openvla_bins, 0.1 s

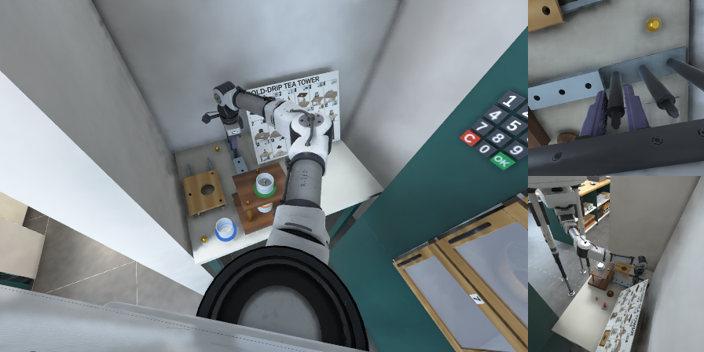R -126 -136 858, -1 59 81, -35 -76 55, 22. Base. Head 9 54. Camera 1442, 0 -59 -81

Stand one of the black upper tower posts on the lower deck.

128 128 128 128 128 128 0 128 128 128 128 128
